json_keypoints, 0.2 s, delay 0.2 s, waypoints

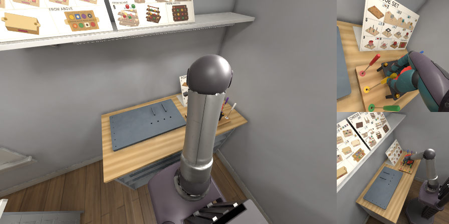R 460 -309 228, 4 -4 -100, 70 -72 6, 3, tips 15 38 124, 24 54 126, 6 58 125, -10 38 59, -21 39 54. Base. Camera 14 122 832, 60 -26 -76, -39 -92 0
{"arm": {"points": [454.6, -303.7, 347.4, 451.8, -300.7, 226.9, 468.1, -317.5, 228.4], "thumb": [15.0, 37.7, 124.1], "index": [23.5, 54.5, 125.8], "middle": [5.6, 57.9, 125.1], "ring": [-9.9, 37.9, 59.0], "little": [-21.2, 38.9, 54.0]}, "base": [0.0, 0.0, 0.000]}

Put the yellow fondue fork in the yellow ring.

{"arm": {"points": [446.6, -297.7, 345.5, 448.9, -298.9, 225.1, 462.7, -313.2, 227.2], "thumb": [16.0, 48.3, 120.4], "index": [22.6, 49.3, 123.8], "middle": [6.3, 53.0, 123.0], "ring": [-10.1, 37.9, 58.5], "little": [-20.7, 39.0, 54.2]}, "base": [-0.1, 0.4, 0.000]}
